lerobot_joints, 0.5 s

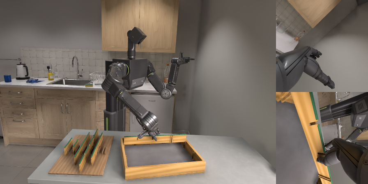R joints 85 61 -119 63 150 -81 -170, 473 -380 82, 35 41 -84, -77 63 -1, 1, tips 14 32 105, 18 47 106, 4 45 106, -10 43 102, -23 42 92. L joints 39 -4 21 138 118 72 -92, 399 476 482, 77 63 3, 63 -77 0, 81, tips 13 10 103, 18 -89 104, 3 -90 105, -11 -90 102, -24 -88 86. Torso joints 800. Base. Camera 857 -1222 578, -50 83 -24, 85 52 3
{"right_j1.pos": 84.9, "right_j2.pos": 61.4, "right_j3.pos": -118.8, "right_j4.pos": 62.6, "right_j5.pos": 149.9, "right_j6.pos": -80.9, "right_j7.pos": -170.4, "right_grip.pos": 2, "right_thumb_x.pos": 13.6, "right_thumb_y.pos": 32.4, "right_thumb_z.pos": 104.8, "right_index_x.pos": 17.8, "right_index_y.pos": 47.1, "right_index_z.pos": 105.6, "right_middle_x.pos": 3.8, "right_middle_y.pos": 45.5, "right_middle_z.pos": 105.6, "right_ring_x.pos": -10.3, "right_ring_y.pos": 43.1, "right_ring_z.pos": 102.2, "right_little_x.pos": -23.3, "right_little_y.pos": 41.9, "right_little_z.pos": 91.7, "left_j1.pos": 39.4, "left_j2.pos": -3.9, "left_j3.pos": 21.3, "left_j4.pos": 137.9, "left_j5.pos": 117.9, "left_j6.pos": 71.7, "left_j7.pos": -91.8, "left_grip.pos": 100, "left_thumb_x.pos": 12.7, "left_thumb_y.pos": 10.4, "left_thumb_z.pos": 103.3, "left_index_x.pos": 17.7, "left_index_y.pos": -89.0, "left_index_z.pos": 104.3, "left_middle_x.pos": 3.4, "left_middle_y.pos": -89.5, "left_middle_z.pos": 105.2, "left_ring_x.pos": -10.5, "left_ring_y.pos": -90.1, "left_ring_z.pos": 102.1, "left_little_x.pos": -23.6, "left_little_y.pos": -87.9, "left_little_z.pos": 85.7, "t1.pos": 800.2, "forward.pos": 0.0, "left.pos": 0.0, "turn_left.pos": 0.0}

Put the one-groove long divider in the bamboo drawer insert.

{"right_j1.pos": 83.5, "right_j2.pos": 61.1, "right_j3.pos": -118.4, "right_j4.pos": 61.8, "right_j5.pos": 150.2, "right_j6.pos": -80.4, "right_j7.pos": -171.6, "right_grip.pos": 0, "right_thumb_x.pos": 12.6, "right_thumb_y.pos": 39.4, "right_thumb_z.pos": 102.8, "right_index_x.pos": 17.1, "right_index_y.pos": 42.4, "right_index_z.pos": 104.8, "right_middle_x.pos": 3.3, "right_middle_y.pos": 44.0, "right_middle_z.pos": 104.4, "right_ring_x.pos": -11.3, "right_ring_y.pos": 43.0, "right_ring_z.pos": 102.3, "right_little_x.pos": -23.0, "right_little_y.pos": 42.4, "right_little_z.pos": 91.5, "left_j1.pos": 39.4, "left_j2.pos": -3.9, "left_j3.pos": 21.3, "left_j4.pos": 137.9, "left_j5.pos": 118.0, "left_j6.pos": 71.7, "left_j7.pos": -91.8, "left_grip.pos": 100, "left_thumb_x.pos": 12.7, "left_thumb_y.pos": 10.4, "left_thumb_z.pos": 103.3, "left_index_x.pos": 17.7, "left_index_y.pos": -89.0, "left_index_z.pos": 104.3, "left_middle_x.pos": 3.4, "left_middle_y.pos": -89.5, "left_middle_z.pos": 105.2, "left_ring_x.pos": -10.5, "left_ring_y.pos": -90.1, "left_ring_z.pos": 102.1, "left_little_x.pos": -23.6, "left_little_y.pos": -87.9, "left_little_z.pos": 85.7, "t1.pos": 800.2, "forward.pos": 0.1, "left.pos": 0.1, "turn_left.pos": 0.0}
